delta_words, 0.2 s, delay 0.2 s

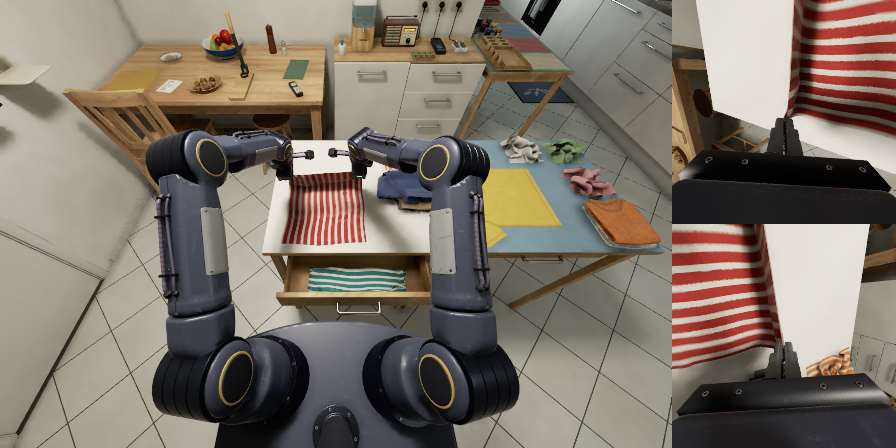R 75 646 668, 0 90 44, 0 -44 90, 2. L -168 647 659, 0 90 44, 0 44 -90, 2. Base. Head 0 56. Camera 1572, 0 83 56, 100 0 0

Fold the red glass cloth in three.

R down 9 near 30 tipaway 2 close 2 L down 9 near 32 tipaway 2 close 2
